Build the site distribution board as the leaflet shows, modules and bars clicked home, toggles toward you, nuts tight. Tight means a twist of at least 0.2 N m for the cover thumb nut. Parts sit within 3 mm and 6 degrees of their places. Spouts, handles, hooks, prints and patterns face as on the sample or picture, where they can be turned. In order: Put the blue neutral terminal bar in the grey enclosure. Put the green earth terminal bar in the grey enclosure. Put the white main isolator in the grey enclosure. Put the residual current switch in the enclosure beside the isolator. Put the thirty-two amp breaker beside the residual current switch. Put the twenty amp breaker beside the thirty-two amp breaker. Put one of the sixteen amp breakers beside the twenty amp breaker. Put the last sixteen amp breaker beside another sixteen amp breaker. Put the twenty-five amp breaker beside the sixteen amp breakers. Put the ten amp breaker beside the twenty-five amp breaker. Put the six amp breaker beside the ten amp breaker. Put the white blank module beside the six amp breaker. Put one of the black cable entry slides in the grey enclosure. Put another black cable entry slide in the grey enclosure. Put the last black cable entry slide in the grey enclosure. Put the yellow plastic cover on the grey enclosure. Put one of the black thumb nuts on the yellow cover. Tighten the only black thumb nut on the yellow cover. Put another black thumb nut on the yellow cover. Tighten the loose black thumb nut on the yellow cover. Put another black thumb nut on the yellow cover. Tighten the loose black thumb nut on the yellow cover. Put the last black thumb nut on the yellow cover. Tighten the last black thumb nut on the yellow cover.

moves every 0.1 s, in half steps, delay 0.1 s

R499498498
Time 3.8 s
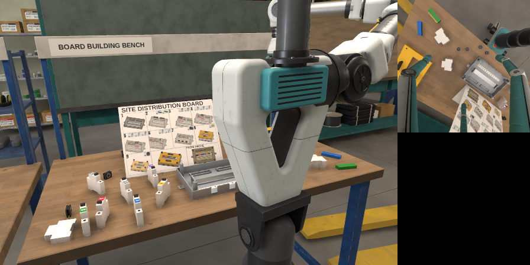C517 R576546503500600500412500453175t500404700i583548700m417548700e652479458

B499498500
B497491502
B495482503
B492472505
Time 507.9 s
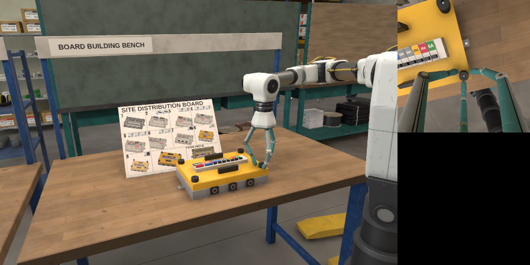C517 R560606482500600500597500476032t500477700i520511700m481511700e632528533

R500498497500408500500
R500498497500420500500
R500498497500442500500
hold
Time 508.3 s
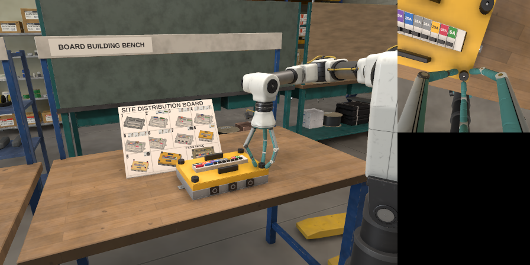C517 R560606482501600500598500521032t500477700i520511700m481511700e632527533

hold
hold
hold
hold
R501498498502504501500t500503500i497499500m503499500
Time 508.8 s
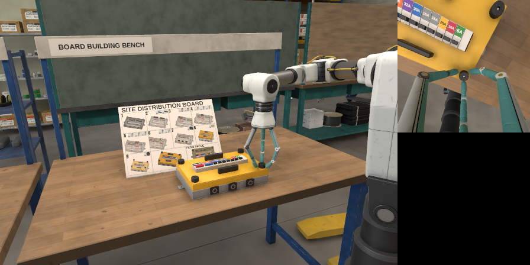C517 R560606482501600500596500527032t500477700i520511700m481511700e632527533

R501498498502508501500t500506500i495498500m505497500
R500498497500514500500i495497500
R500498497500522500500t500506500i495497500m505497500
R500498497500540500500t500501500i495497500m500500499e504494501
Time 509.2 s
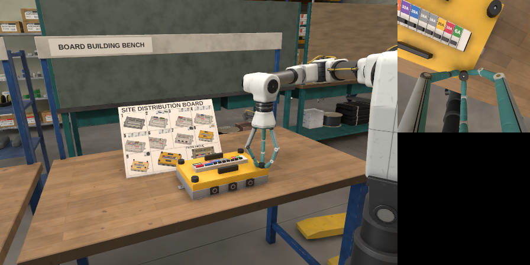C517 R560606482500600500598500521023t500483700i515509700m484509700e632527533

R500498497500560500500t500505498i493496497m507495497
R500498497500576500500t500514494i482490492m519488492
R501498496500582500500t500519493i477488490m523486491
R501498498500586500500i476490490m520486491
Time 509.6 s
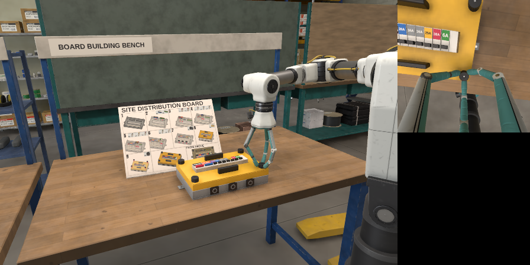C517 R560606482500600499599500486019t500485699i516505699m488510699e632527533

R502496497500586500500t500517494i475492490m519484491
R502496497500586500500i474495490m517481491
R501496496500586500500t500518493i470496489m519477489
R501496496501586498500t500521492i466497487m520474488
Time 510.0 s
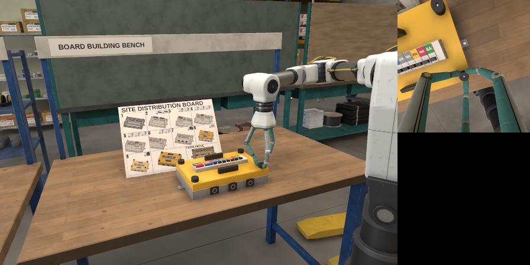C517 R560606482500600499582500443018t500485698i516501699m491513699e632528533

R502496497501582498500t500523491i463497485m521471486
R502496497501568498500i462500485m519469486e504498501
R502496497500552500500i462502486m518466486
R504496495500540500500i461504486m517464486
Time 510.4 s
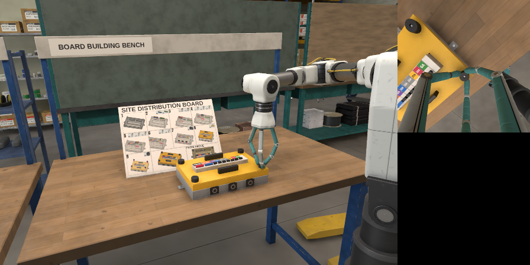C517 R560606482500600500555500417018t500486698i516499698m493514698e632529533

R502496494500534500500t501522491i461505486m516463485
R500498497500492500500t501522491i461507486m516462485
hold
hold
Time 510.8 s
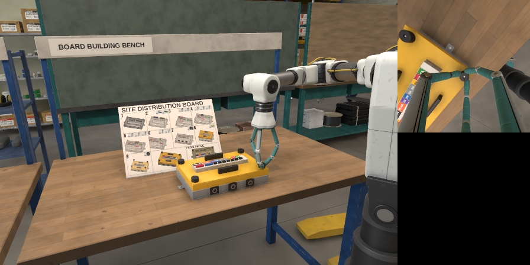C517 R560606482500600500551500414018t500486698i515500698m492514698e633529533

Rt501522492m516461485
hold
Rt501512496i478503494m510478493
Rt500501500i498500500m501498500
Rt500499500i501500500m499500500
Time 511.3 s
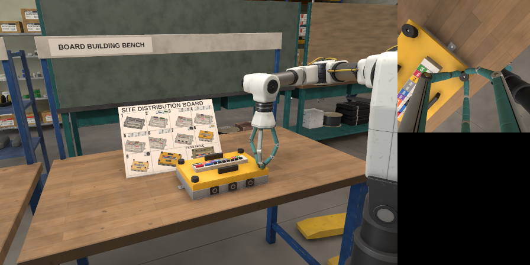C517 R560606482500600499554500416020t500485698i517500699m491515699e632529533

Rt500499500i501501500m498500500
Rt500498500i500502500m497500500
Rt500498500i501503500
Rt500497500i502503500m497501500
Rt500499500i502503500
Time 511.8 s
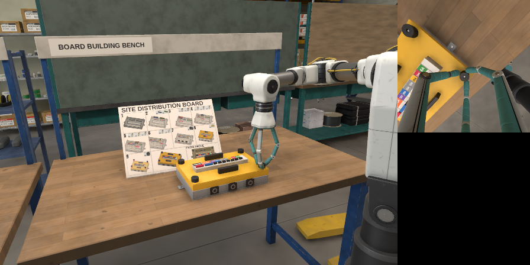C517 R560606482500600499554500416026t500482698i519502699m488516699e632529533

hold
Rt500499500i501503500m497499500
Rt500498500i500505500m496497500
Rt500497501i499505501m496496501
Ri499504501
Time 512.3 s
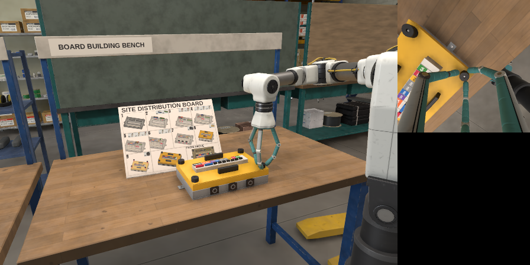C517 R560606482500600499554500416030t500480698i520508699m483514699e632529533

Rt500498501m498498500
Ri500501500
hold
Ri500501500
R501492496t500495500i504503500m496502500
R501482496t500490500i509506500m491505500
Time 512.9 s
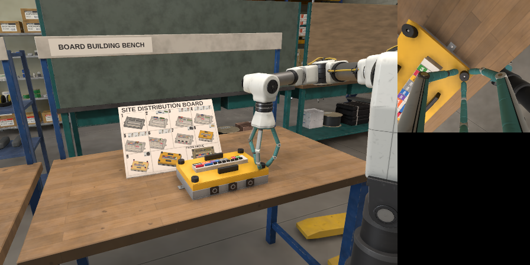C517 R560606482500600499554500416035t500476700i521512700m479512699e632529533

R504462498500498500500t500486500i513508500m487507500
R510436500500494503500t500489500
R525412504498488506500m495503500
R545390508496482512500
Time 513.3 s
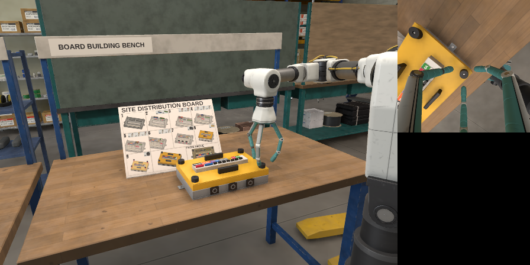C517 R561598483499600499556500417064t500461700i533519700m467519699e635526534

R560384512493476515500
R571392513493472518500
R567410512492472517500
R552434508494476513500
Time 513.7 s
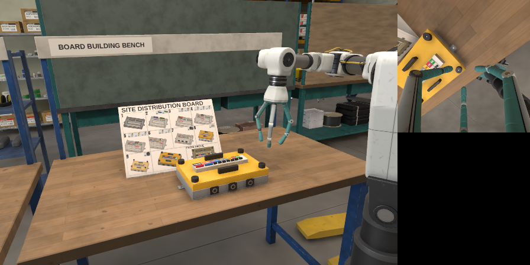C517 R570581485490599495567503425064t500461700i533519700m467519699e652520534

R535456505497484508500
hold
hold
R502494497500498500500
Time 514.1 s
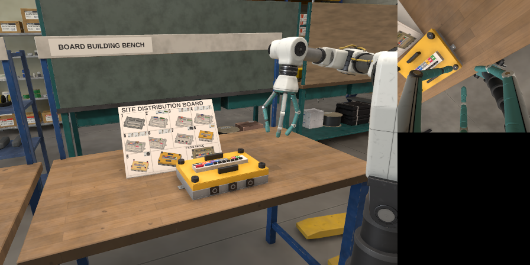C517 R574576486487599493571504430064t500461700i533519700m467519699e660519533

hold
hold
hold
hold
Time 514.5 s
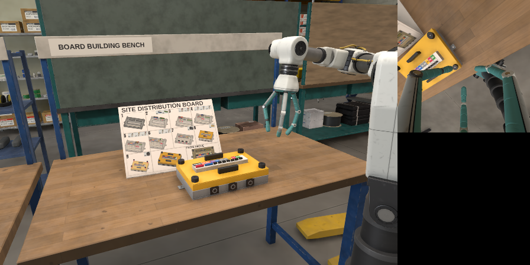C517 R575576486487599492572504431064t500461700i533519700m467519699e660519533

hold
hold
hold
hold
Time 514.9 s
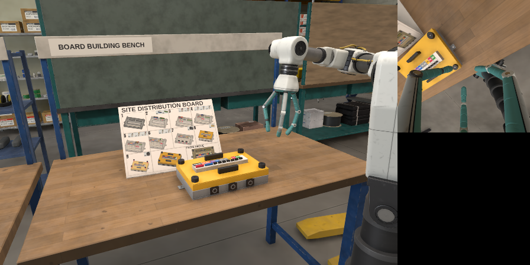C517 R575576486487599492572504431064t500461700i533519700m467519699e660519533

hold
hold
hold
hold
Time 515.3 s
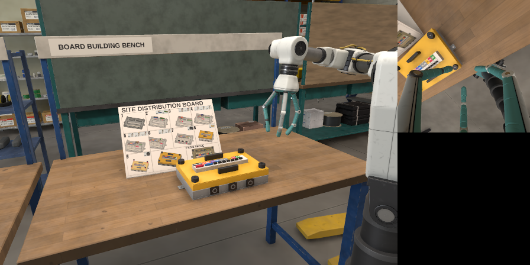C517 R575576486487599492572504431064t500461700i533519700m467519699e660519533

done
